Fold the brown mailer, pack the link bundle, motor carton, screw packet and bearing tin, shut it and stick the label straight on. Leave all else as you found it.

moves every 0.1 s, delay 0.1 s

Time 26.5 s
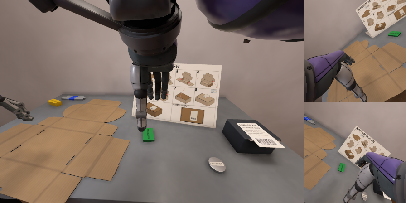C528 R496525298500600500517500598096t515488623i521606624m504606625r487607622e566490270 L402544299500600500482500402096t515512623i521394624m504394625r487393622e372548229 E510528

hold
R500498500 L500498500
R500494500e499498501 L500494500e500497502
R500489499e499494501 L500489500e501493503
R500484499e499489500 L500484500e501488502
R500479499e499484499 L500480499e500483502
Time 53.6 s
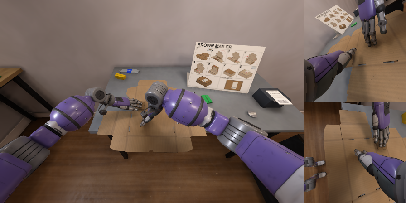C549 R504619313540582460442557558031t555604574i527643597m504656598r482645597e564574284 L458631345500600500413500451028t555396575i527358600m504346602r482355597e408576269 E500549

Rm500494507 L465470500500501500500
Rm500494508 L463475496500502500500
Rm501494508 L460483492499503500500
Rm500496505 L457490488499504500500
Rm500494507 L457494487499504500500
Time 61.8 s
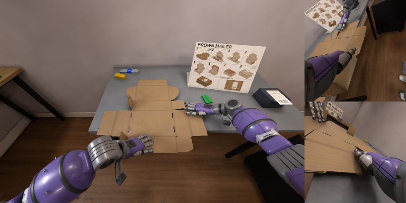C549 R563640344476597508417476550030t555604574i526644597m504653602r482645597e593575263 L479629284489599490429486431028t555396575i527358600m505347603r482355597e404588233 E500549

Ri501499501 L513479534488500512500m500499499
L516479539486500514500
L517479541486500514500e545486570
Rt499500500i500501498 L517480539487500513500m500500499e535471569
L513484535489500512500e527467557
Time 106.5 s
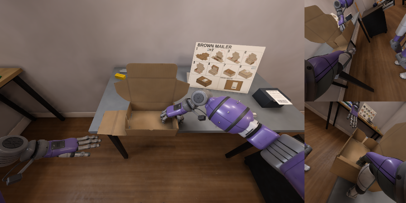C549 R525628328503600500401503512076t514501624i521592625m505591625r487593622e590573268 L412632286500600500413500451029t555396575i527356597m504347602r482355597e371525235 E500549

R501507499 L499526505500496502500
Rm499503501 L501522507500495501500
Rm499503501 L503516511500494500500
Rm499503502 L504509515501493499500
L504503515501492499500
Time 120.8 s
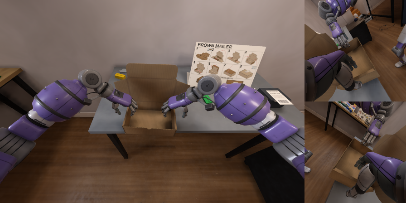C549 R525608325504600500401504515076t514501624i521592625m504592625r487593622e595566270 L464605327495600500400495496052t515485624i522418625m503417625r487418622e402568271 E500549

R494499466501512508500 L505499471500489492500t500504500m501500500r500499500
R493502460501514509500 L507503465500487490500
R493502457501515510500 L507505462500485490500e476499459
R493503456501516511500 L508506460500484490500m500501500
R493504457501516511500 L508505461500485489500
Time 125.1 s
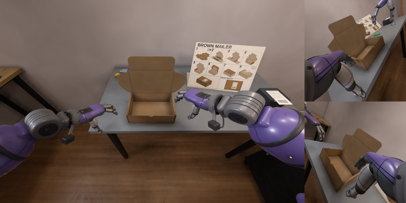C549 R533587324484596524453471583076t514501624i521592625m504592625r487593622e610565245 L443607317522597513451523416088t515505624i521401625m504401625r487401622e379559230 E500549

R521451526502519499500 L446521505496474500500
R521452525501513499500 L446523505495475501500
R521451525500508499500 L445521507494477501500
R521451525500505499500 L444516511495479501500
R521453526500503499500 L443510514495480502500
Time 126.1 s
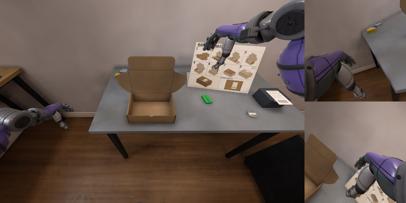C549 R553543348494595530480470593076t514501624i521592625m504592625r487593622e604551271 L385616329511599509522507403088t515505624i521401625m504401625r487401622e379559226 E500549

L491498503
hold
hold
R500500500 B501500499
B507501493
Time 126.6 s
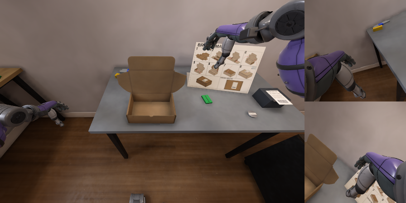C549 R553543348494595530480469593076t514501624i521592625m504592625r487593622e604551271 L380616331510599509526506404088t515505624i521401625m504401625r487401622e379558229 E500549

B518502480
B530502465
L500502504 B542502452
B552503441
B560503433
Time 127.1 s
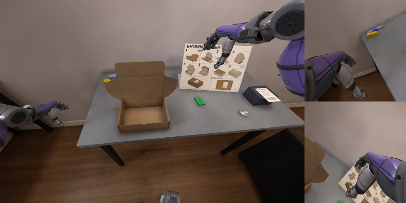C549 R553543348494595530480469593076t514501624i521592625m504592625r487593622e603551271 L381616331510599510526507404088t515505624i521401625m504401625r487401622e379558224 E500549

B564503428
B565503426
B563502427
B558502433
B553502439
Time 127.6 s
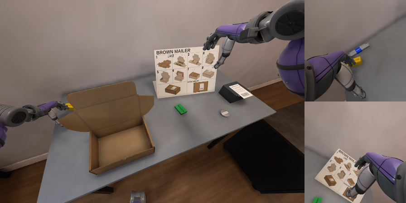C549 R553543348494595530480469593076t514501624i521592625m504592625r487593622e603551270 L381616331510599509526506404088t515505624i521401625m504401625r487401622e379558222 E500549

B543503451
B532502464
B519502478
B508501490
hold
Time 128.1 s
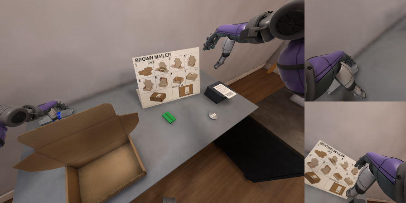C549 R553543348494595530480469593076t514501624i521592625m504592625r487593622e604551270 L380616331510599509526506404088t515505624i521401625m504401625r487401622e379558227 E500549

hold
hold
hold
L499500501
L491496504499497500500
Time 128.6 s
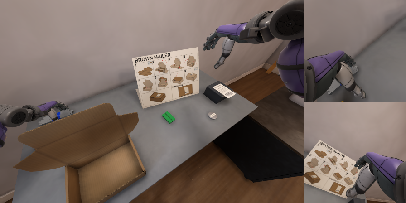C549 R553543348494595530480469593076t514501624i521592625m504592625r487593622e604551271 L380616331510599509526506404088t515505624i521401625m504401625r487401622e379558228 E500549

L484493506499495501500
L487496503499495501500
L490499501500496500500
L480495506499494500500
L467489514498491501500
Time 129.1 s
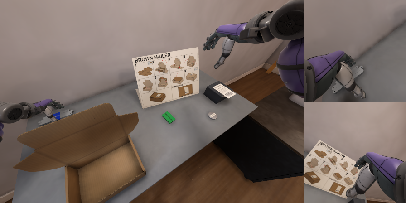C549 R553543348494595530480469593076t514501624i521592625m504592625r487593622e604551271 L374614333509599509533505406088t515505624i521401625m504401625r487401622e379558230 E500549

L462488519497490501500
L467493517497491500500
L477500512499494500500
L488506506500496501500
L495506502
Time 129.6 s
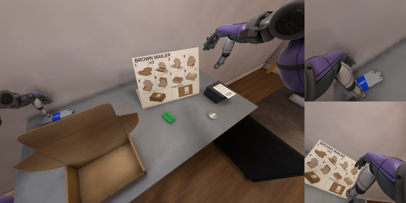C549 R553543348494595530480469593076t514501624i521592625m504592625r487593622e604551271 L358611340508599506547502412088t515505624i521401625m504401625r487401622e381559242 E500549

hold
hold
hold
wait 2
L501500499
hold
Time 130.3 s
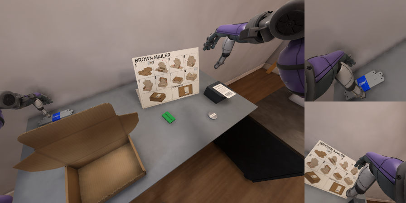C549 R553543348494595530480469593076t514501624i521592625m504592625r487593622e604551271 L358612341507600507548502412088t515505624i521401625m504401625r487401622e381560243 E500549

hold
hold
L499515499t500495500i500505500m500506500r500505500
L500530498500499500500t500489500i500511500m500511500r500511500
L501535498t500489500i500511500m500512500r500512500
L500528499500499500500t500490500i500511500m500512500r500512500
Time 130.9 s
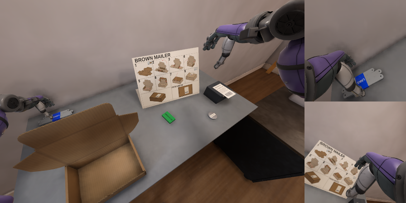C549 R553543348494595530480469593076t514501624i521592625m504592625r487593622e604551271 L358618340507600506548502412077t515500625i521407626m504407625r487406622e383562243 E500549

L500521499t500489500i500511500m500512500r500512500
L500516500t500490500i500511500m500512500r500512500
L500508500t500490500i500511500m500510500r500510500
Lt500500499i500506500m500499500r500505500
Lt500494499i500504499m500502499r500501500
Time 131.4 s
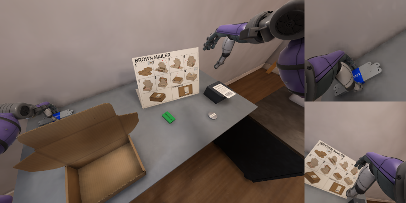C549 R553543348494595530480469593076t514501624i521592625m504592625r487593622e604551271 L358628340507600507549503413047t515487625i521424626m504424626r487424622e386567244 E500549

Lt501476495i500512497m500506498r500503499
Lt503460489i499520494m500512497r501505499
Lt504456486i499523493m500512496r501506499
Lt504455485i499525493m500514496
Lr500506499
Lt503457485
Lt503460488i500523494m501513497
Lt502463490i500521495m501512497
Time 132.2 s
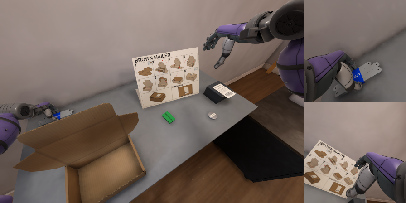C549 R553543348494595530480469593076t514501624i521592625m504592625r487593622e604551271 L358628340507600507549503413044t516485624i521426625m504425625r487426622e386567244 E500549

Lt502466491i499519495m500511497r501505499
L500500500t501469492i499517496m500510497
Lr500504499
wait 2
Lt500474495i500515497m500509498
L500502500t500489499i500506499m500504499r500501500
L500503499t500501500i500499500m500499500r500499500
hold
L500503499t500501500i500498500m500498500r500498500
Lt500501500i500498500m500498500r500498500
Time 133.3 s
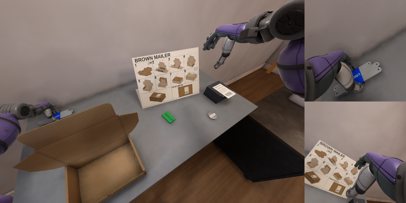C549 R553543348494595530480469593076t514501624i521592625m504592625r487593622e604551271 L358628340507600507549503413048t516488624i521424625m504424626r487425621e386567244 E500549

Lt500504500i500496500m500496500r500495500
Li500494500m500494500r500494500
Lt499501500i500496500m500494500
Lt499498500m500495500
hold
